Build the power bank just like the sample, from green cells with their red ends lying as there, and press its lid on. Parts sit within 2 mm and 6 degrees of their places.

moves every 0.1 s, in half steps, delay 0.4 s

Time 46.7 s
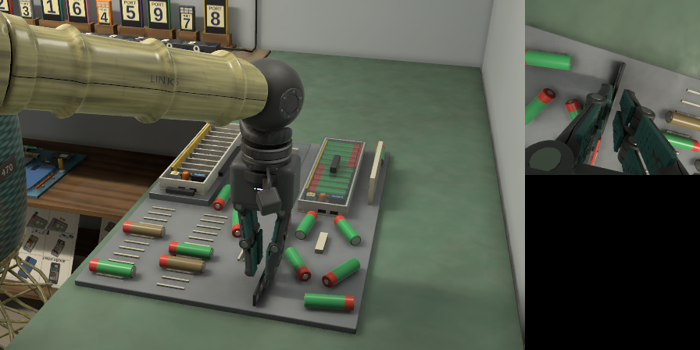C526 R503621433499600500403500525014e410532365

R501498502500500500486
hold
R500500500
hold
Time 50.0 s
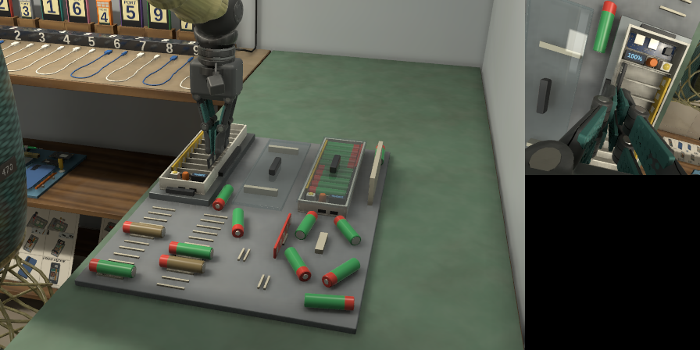C526 R482613516500600497403500524003e434510417

R501508502
R501512502
R502512499
R504510499
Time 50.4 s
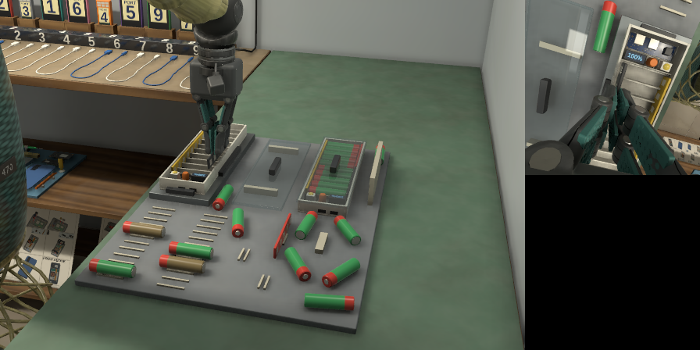C526 R482613516500600497403500524003e434510417

R504510499
R504508501
R503506501
R501502504
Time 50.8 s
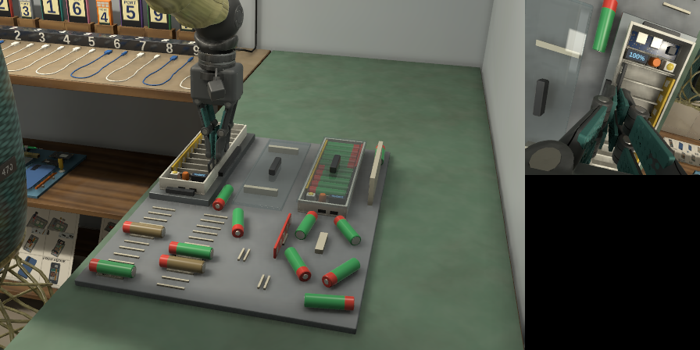C526 R483616516500600497403500524003e435511418

R501502504
R501502502506500498500
hold
R499500498
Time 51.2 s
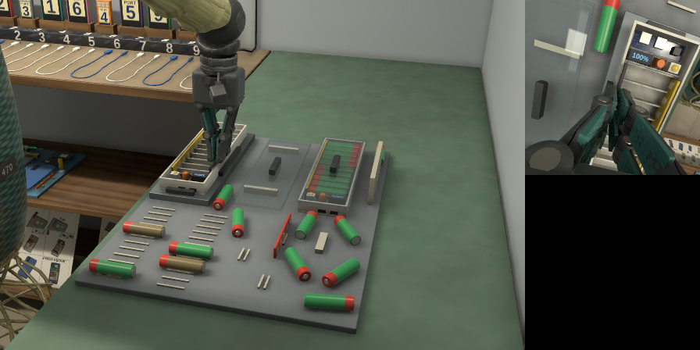C526 R483617516499600497403500524003e436511418

hold
hold
hold
R500500500502500499510
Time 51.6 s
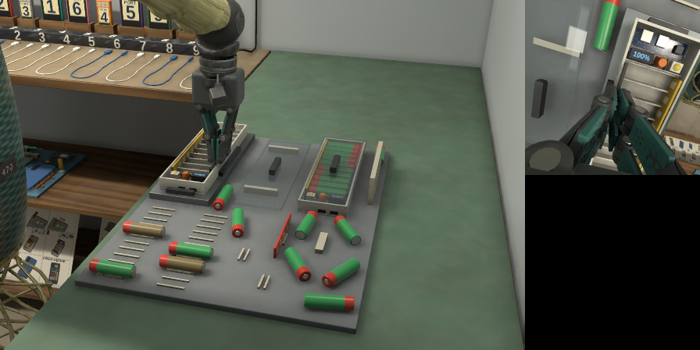C526 R483618516500600500403500524003e436512417

R500500500502500499507
hold
hold
hold
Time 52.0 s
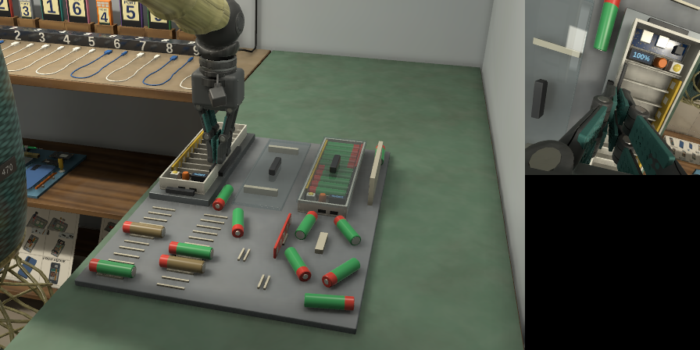C526 R483618516500600500403500524003e436512416

hold
R501488497
R504478492e492498490
R513478477e491502478
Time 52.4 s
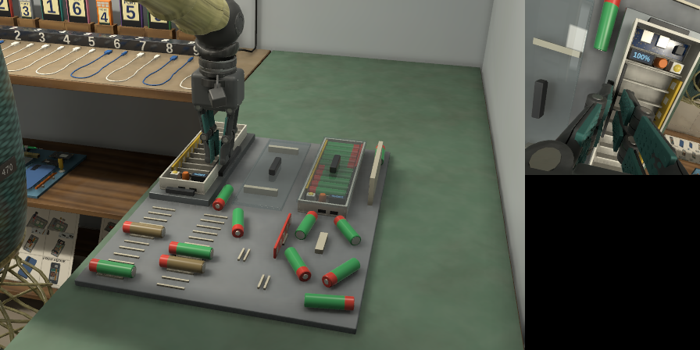C526 R483618516500600500403500524013e436512416

R522486459e490506468
R531492441e488512458
R538496429e486518450
R546500416e484522444
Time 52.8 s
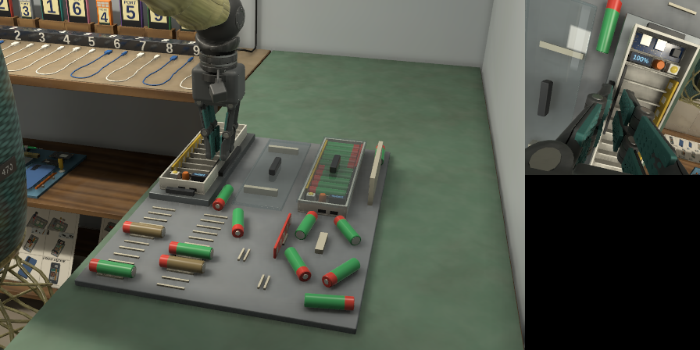C526 R485614513500600500403500524013e434512413

R551500406e483524442
R552500401e483526442
R553500403e485526446
R550500408e485524454
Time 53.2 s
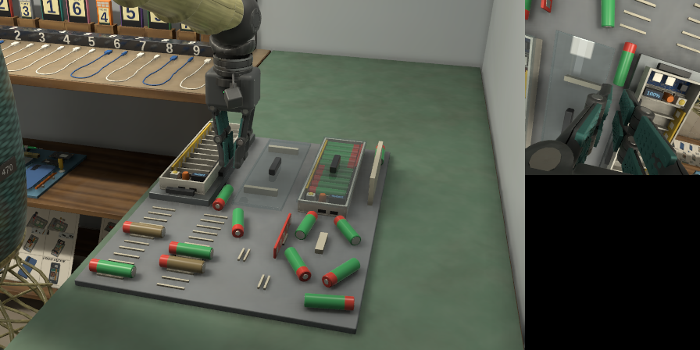C526 R493613498500600501403500524013e431516402

R545502418e488522462
R537510433e493520473
R530518448e498518480
R517522469e503516489
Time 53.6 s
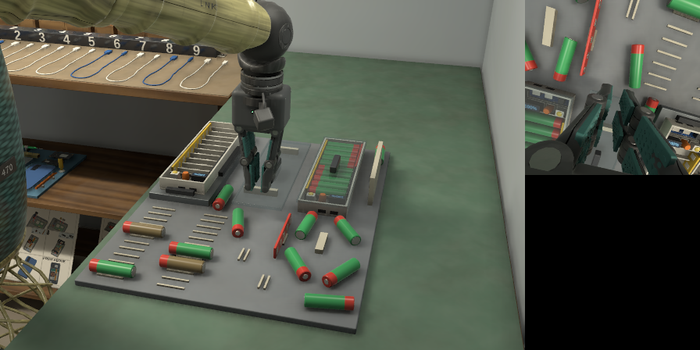C526 R504613476500600501403500524013e427521390

R508522485e506514494
R503514495
hold
hold
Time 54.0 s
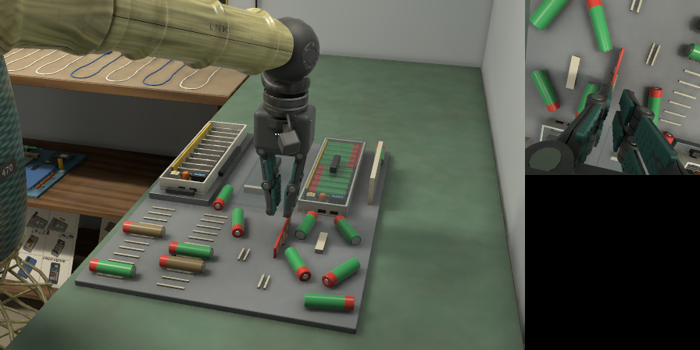C526 R511617465500600501403500524013e427526385

hold
hold
R500506500
R498512501500502500500
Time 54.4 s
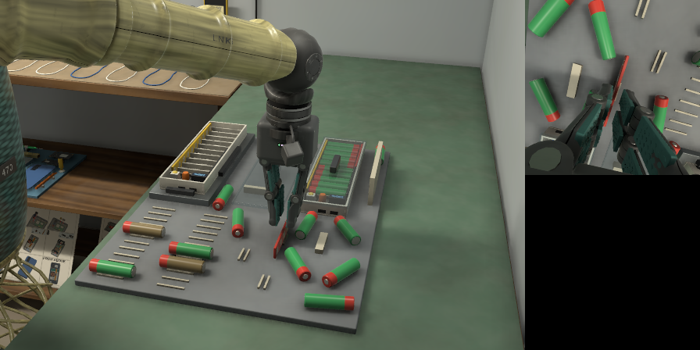C526 R511618464500600500403500524013e427527384

R498516501
R500516500
R500514500
R500510500
hold
